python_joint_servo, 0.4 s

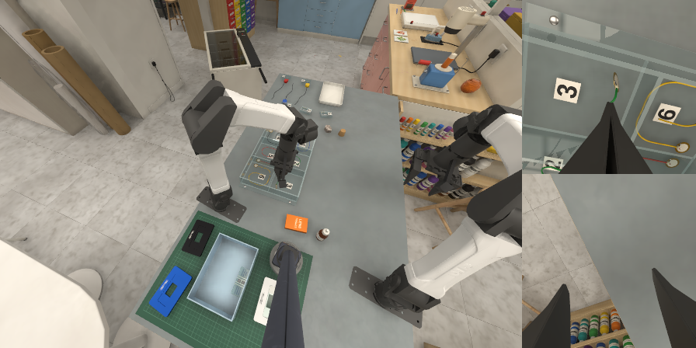R joints 0 27 72 83 88 2, 399 -293 117, -4 3 -100, 4 100 3, 75. L joints 34 2 117 62 90 47, 237 141 55, -2 2 -100, -21 98 2, 0. Camera -99 34 632, 47 26 -84, 49 -87 0
right.servo_j([0.000, 0.472, 1.262, 1.443, 1.542, 0.037])
right.gripper.move(0.075)
left.servo_j([0.599, 0.043, 2.050, 1.077, 1.571, 0.812])
left.gripper.move(0.000)

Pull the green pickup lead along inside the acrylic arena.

left.servo_j([0.585, 0.120, 2.088, 0.958, 1.571, 0.797])
